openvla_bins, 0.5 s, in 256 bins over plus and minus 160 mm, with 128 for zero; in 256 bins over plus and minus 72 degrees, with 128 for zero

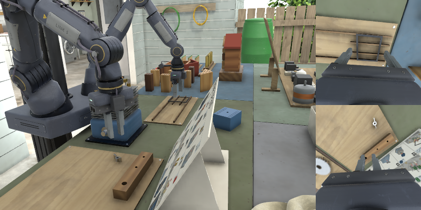R -118 75 717, 5 94 34, 82 -23 53, 20. L 108 -69 1381, 5 94 34, 33 -34 88, 98. Base. Camera 462, -5 -94 -34

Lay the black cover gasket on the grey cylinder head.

128 128 128 128 128 128 47 129 146 135 128 128 128 227 128 128 128
